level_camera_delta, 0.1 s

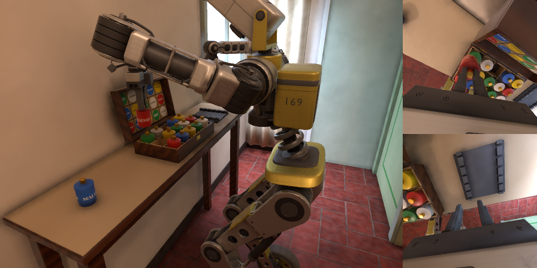R 44 293 1209, 0 100 0, 44 0 90, 34. L -215 246 864, 0 100 0, 14 0 99, 15. Base. Camera 436, -1 39 92, 100 3 0

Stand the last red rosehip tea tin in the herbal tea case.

R500500500 L522500552500503500485 B500500500
